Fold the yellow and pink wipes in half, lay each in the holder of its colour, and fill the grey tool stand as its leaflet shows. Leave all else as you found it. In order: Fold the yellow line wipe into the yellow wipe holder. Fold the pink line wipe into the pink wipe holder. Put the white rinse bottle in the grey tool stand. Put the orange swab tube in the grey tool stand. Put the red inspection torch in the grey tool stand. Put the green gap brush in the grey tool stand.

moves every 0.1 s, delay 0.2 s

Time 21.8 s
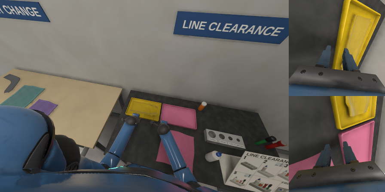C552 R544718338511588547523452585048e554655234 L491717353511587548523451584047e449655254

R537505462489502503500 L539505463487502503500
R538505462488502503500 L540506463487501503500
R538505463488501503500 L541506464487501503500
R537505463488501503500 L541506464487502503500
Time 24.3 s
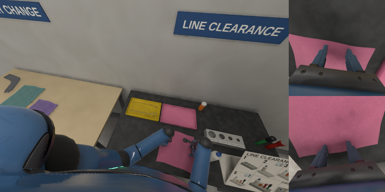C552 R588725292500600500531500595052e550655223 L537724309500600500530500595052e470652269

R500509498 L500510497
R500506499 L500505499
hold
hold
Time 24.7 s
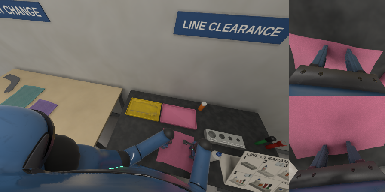C551 R588727292500600500530500595052e551655223 L538727308500600500530500595052e470652269

R501503500500500500490 L499502500500500501490
R501503499500500500490 L499502500500500501490
R501503499500500500490 L499502500500500500490
R501503500500500500490
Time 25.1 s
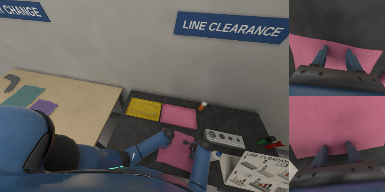C551 R588727292500600500530500595051e551655223 L538727308500600500530500595052e470652269

R501503501500500500490 L499502500500500500490
R501503500500499500490 L499502500500500500490
R501503500500499500490 L499502500500500500490
R501503500500500500490 L500502501500500500490
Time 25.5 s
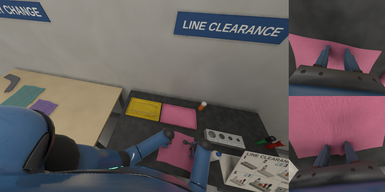C551 R589727292500600500529500596038e551655223 L538727308500600500530500595036e470653269

R501503501500500500490 L500502501500500500490
R501503501500500500490 L500502501500500500490
R501503501500500500490 L500502501500500500490
R500503500500500501490 L500502501500500501492
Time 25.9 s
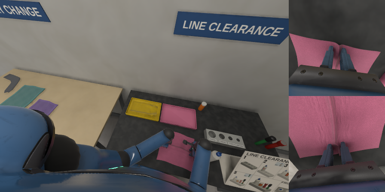C551 R589727292500600500529500596015e551655223 L538727308500600500530500596013e470653269

R500503500500500501492 L499502501500500501493
R500503500500500500494 L499502500500500500500
L499502500500500500495
hold
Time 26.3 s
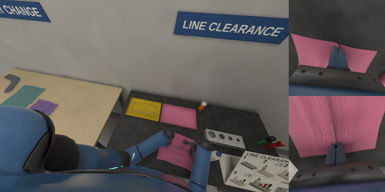C551 R589727292500600500529500596003e551655223 L538727308500600500530500596003e470652269

R501500500 L499500500
R501489500502500500500 L499489500501500500500
R500474500504500499500 L500474500503500499500
R500463499505500498500 L500463500505500498500
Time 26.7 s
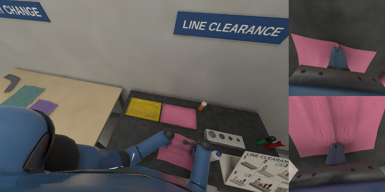C552 R588725292500600501529499596003e550655222 L537725308500600501530499595002e469653268

R500457501506500498500 L499458501507500498500
R501456508508500498500 L501456508508499498500
R504458519510500497500 L503458518510499498500
R508466534511499497500 L507467532512498497500
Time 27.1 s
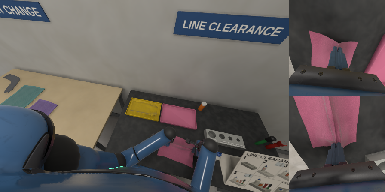C551 R589707294503599511529488595003e547654218 L538707309504599510529489595002e466654266

R511476547512498497500 L510476543513498497500
R513482554513498496500 L511482549513498497500
R513485555514498496500 L511485552513498497500
R512487555514498496500 L510487552514498496500
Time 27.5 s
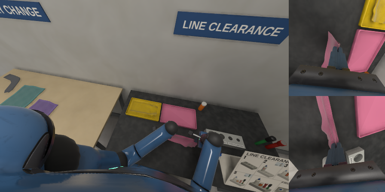C552 R593695312507595529526470592003e552655225 L541695326508596529526470592002e469653269

R512488554513498496500 L510489551514498496500
R512491555512498497500 L511492552513498497500
R513495556512499497500 L512495554512498497500
R514499556511500497500 L513499555511499497500
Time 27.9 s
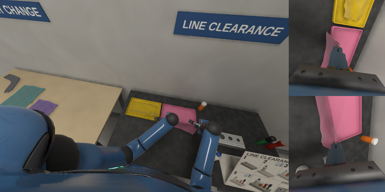C551 R598690337511587548521451585003e559655238 L546690350511588547521452585002e476650276

R514502555510500497500 L513503555510500497500
R514503554510500497500 L513504554510500497500
R513504553510500497500 L513504553510500497500
R512506548509500498500 L511506548509500498500
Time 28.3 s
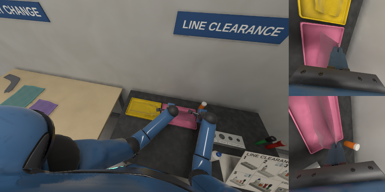C552 R604691361514578561518438576003e564652253 L552691374514579560518438577002e483644286

R510509540507500498500 L509509540507500498500
R506514525505500499500 L506515525505501499500
R503518510 L503518510
R501512501 L501512501501500499500
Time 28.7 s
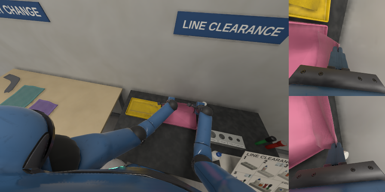C552 R608695379516571569517430569003e569648265 L556695392516572568517430570002e491635297

R500503499
hold
R500500499 L499500499
hold
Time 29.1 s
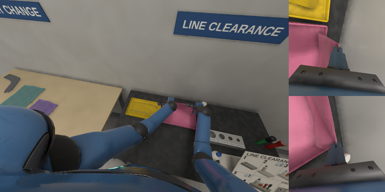C551 R608698380516571569517429569003e569647266 L556698393516571569516429569002e492634299

hold
hold
L499500500
hold
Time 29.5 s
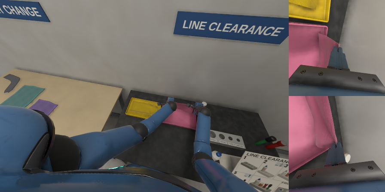C552 R608698380516571569517429569003e569647266 L556698392516571569516430569002e492634298

hold
hold
hold
hold
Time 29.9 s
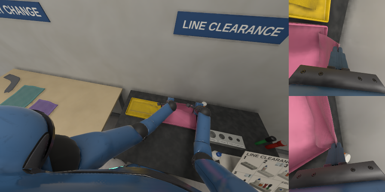C552 R608698380516571569517429569003e569647266 L556699393516571569516430569002e492634298

hold
hold
hold
hold
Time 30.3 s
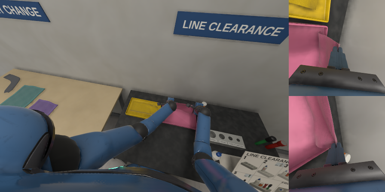C552 R608698380515571569517429569003e569647266 L556699393516571569516430569002e492634298

hold
hold
hold
hold
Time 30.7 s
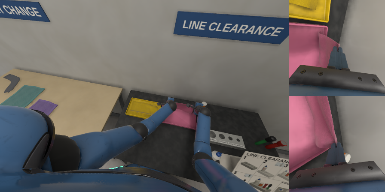C552 R608698380515571569517429569003e569647266 L556699393516571569516430569002e492634298

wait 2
R497505490500500499500 L497504490
R495510480 L495510480
R493514474 L494513474
R493515473501501499500 L494514472501500500500
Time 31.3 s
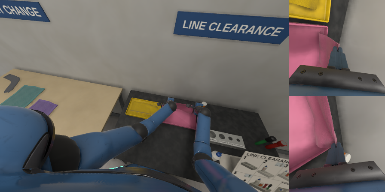C552 R607701375516571569516430569003e567649261 L555701388516571568516430569002e490637294

R493518474 L494517473
R494520477 L495519476
R495522480 L495521480
R496523481 L496522482
